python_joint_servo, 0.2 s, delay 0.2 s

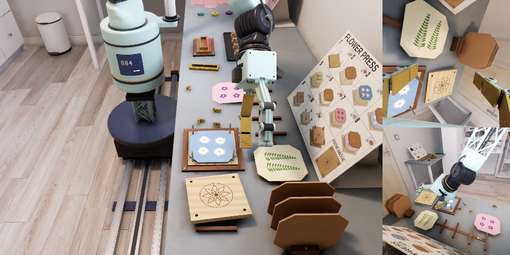R joints -40 47 100 -97 30 30, 891 499 105, 72 -4 -69, 68 16 71, 152. Torso joints 22. Base. Camera 1473 364 674, -75 -4 -65, -2 100 -4
arm.servo_j([-0.692, 0.812, 1.742, -1.701, 0.517, 0.520])
arm.gripper.move(0.152)
torso.move(0.022)
base.move(0.000, 0.000, 0.000)

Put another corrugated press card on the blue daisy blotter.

arm.servo_j([-0.706, 0.838, 1.691, -1.723, 0.547, 0.223])
